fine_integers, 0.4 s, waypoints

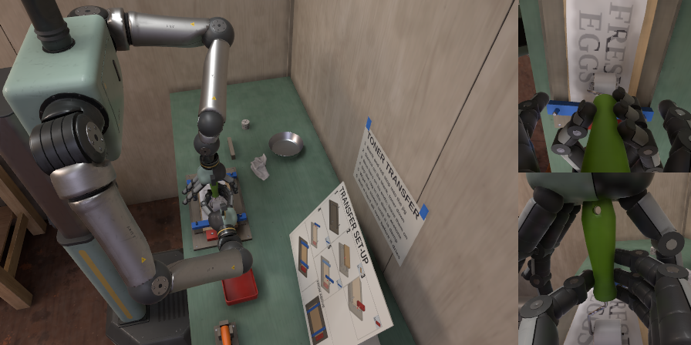R 332 -19 122, -9 99 9, 100 9 -1, 14, tips 0 -17 144, 23 16 146, 0 14 146, -23 15 146. L 331 -17 112, -1 -2 -100, 100 2 -1, 120, tips 0 69 145, 23 -101 131, 0 -68 147, -23 -102 129. Base. Camera 343 -834 1108, 11 66 -74, 98 -20 -2
33208,-1934,12201,-10758,-11756,-11759,1402,0,-1746,14379,2303,1590,14594,0,1427,14627,-2303,1472,14612,33060,-1703,11221,21937,22378,-248,11989,0,6942,14518,2303,-10079,13086,0,-6817,14655,-2303,-10226,12935,0,0,0

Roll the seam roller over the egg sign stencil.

33372,4647,12041,-10824,-11787,-11728,51,0,1042,12895,2303,-53,13969,0,-227,13941,-2303,-89,13969,33139,4848,10270,21983,22435,-183,11977,0,6916,14518,2303,-10246,12946,0,-6766,14644,-2303,-10252,12912,9,10,2
